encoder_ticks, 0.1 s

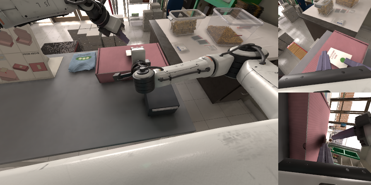R joints 77 26 -96 118 2 -93 6, 576 -66 908, 95 -2 -31, 31 -1 95, 0. L joints 103 14 -105 64 -71 45 -3, 670 -37 932, 41 -49 -77, -76 -65 0, 0. Torso joints 261. Base. Head -10 56. Camera 140 -12 1218, 55 -10 -83, -18 -98 0
2920,2348,959,3395,2074,992,2114,0,3222,2207,852,2778,1235,2565,2019,0,261,0,0,2048,1933,2686

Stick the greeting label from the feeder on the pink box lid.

2920,2347,944,3396,2068,991,2126,0,3223,2202,841,2801,1220,2548,2050,4,262,0,0,2048,1933,2685
